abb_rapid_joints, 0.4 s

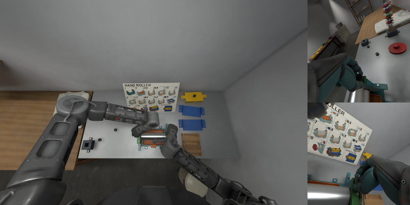R joints -14 26 -50 124 -31 -87 77, 292 -105 968, 0 0 -100, 92 -39 0, 17, tips 16 30 124, 24 62 126, 6 61 125, -10 43 56. L joints 68 17 -116 100 82 -96 -149, 293 105 966, -1 1 -100, 50 -87 -1, 16, tips 13 -31 124, 24 -60 125, 6 -62 125, -10 -43 56. Torso joints 584. Base. Head 0 69. Camera 216 0 1722, 36 0 -93, 0 -100 0
T_ROB_R: MoveAbsJ [-14.0,25.7,-50.3,124.3,-31.3,-87.0,77.1], vmax, fine, tool0;
T_ROB_R: g_MoveTo 16.8;
T_ROB_R: Set_thumb [15.5,29.7,124.4];
T_ROB_R: Set_index [23.9,61.8,125.5];
T_ROB_R: Set_middle [6.5,61.2,124.6];
T_ROB_R: Set_ring [-10.0,43.3,55.7];
T_ROB_L: MoveAbsJ [68.4,17.0,-116.2,99.8,81.6,-96.0,-149.1], vmax, fine, tool0;
T_ROB_L: g_MoveTo 15.8;
T_ROB_L: Set_thumb [12.7,-30.6,124.0];
T_ROB_L: Set_index [24.4,-60.4,124.8];
T_ROB_L: Set_middle [5.9,-62.3,124.7];
T_ROB_L: Set_ring [-9.9,-43.0,55.7];
Set_torso [583.7];
Set_base [0.0,0.0,0.0];
Set_head [0.0,68.8];

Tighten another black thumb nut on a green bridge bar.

T_ROB_R: MoveAbsJ [-12.6,30.7,-51.5,126.4,-27.0,-81.2,71.3], vmax, fine, tool0;
T_ROB_R: g_MoveTo 23.7;
T_ROB_R: Set_thumb [15.4,25.5,124.6];
T_ROB_R: Set_index [24.0,65.9,125.8];
T_ROB_R: Set_middle [6.2,65.6,125.2];
T_ROB_R: Set_ring [-10.0,43.4,55.7];
T_ROB_L: MoveAbsJ [67.4,18.9,-113.7,99.2,84.4,-94.8,-144.4], vmax, fine, tool0;
T_ROB_L: g_MoveTo 22.1;
T_ROB_L: Set_thumb [12.7,-26.3,124.3];
T_ROB_L: Set_index [24.5,-64.1,125.1];
T_ROB_L: Set_middle [5.9,-65.8,125.0];
T_ROB_L: Set_ring [-9.9,-43.1,55.8];
